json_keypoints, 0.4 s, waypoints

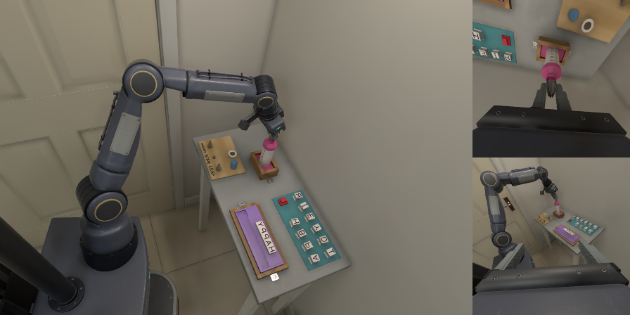R 344 -179 395, 21 86 -46, 94 -31 -14, 110. L 569 436 199, 34 16 -93, -42 91 0, 18. Base. Camera 307 -240 944, 14 60 -79, 99 -8 11
{"right": {"points": [318.8, -282.2, 450.3, 283.2, -158.8, 404.2, 405.6, -198.7, 386.1]}, "left": {"points": [528.1, 417.1, 310.2, 560.8, 453.5, 199.0, 576.7, 418.9, 198.9]}, "base": [0.0, 0.0, 0.000]}

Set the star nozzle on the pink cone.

{"right": {"points": [319.0, -282.3, 450.2, 283.4, -158.8, 404.1, 405.8, -198.8, 386.0]}, "left": {"points": [527.8, 417.3, 298.8, 561.2, 452.3, 187.6, 575.8, 420.5, 187.5]}, "base": [-0.1, 0.0, 0.000]}
